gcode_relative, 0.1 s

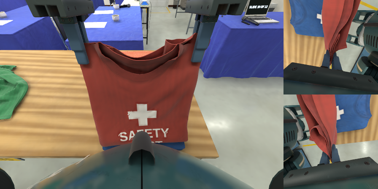R 338 -117 1097, -18 -1 -98, 98 1 -18, 8. L 329 122 1097, -17 0 -99, -99 1 17, 8. Base. Head 0 48. Camera 108 0 1223, 67 0 -74, 0 -100 0

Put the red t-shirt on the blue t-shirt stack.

T1 G91 G1 X5.4 Y0.0 Z-4.0 A0.0 B0.5 C0.0 S8.1
T2 G91 G1 X5.4 Y0.1 Z-4.1 A0.0 B0.4 C0.0 S7.5
